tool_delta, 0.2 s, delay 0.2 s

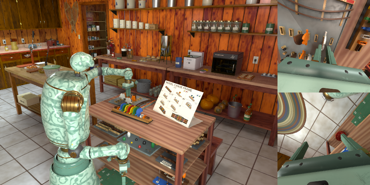R -97 951 1052, 0 100 0, -15 0 99, 110. L -94 660 1781, 0 100 0, -63 0 -78, 16. Base. Camera 1569, 0 34 94, 100 0 0

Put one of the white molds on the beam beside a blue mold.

R500500500 L500501508500500500500 B500500500
